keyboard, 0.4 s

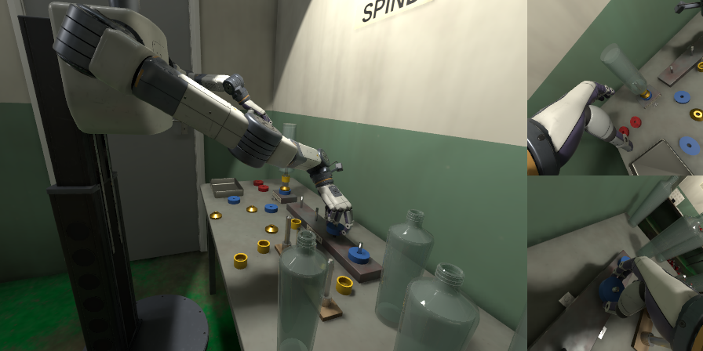R 251 378 683, 0 100 -1, 56 -1 -83, 45, tips 15 15 125, 24 75 125, 6 75 125, -10 42 56, -22 41 51. L -26 133 1096, 0 100 0, -99 0 -15, 96, tips 15 12 123, 21 -106 124, 4 -106 125, -13 -107 122, -28 -104 102. Base. Camera 1166, 1 30 95, 100 -4 0

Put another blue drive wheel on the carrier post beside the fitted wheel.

R> f16 x15
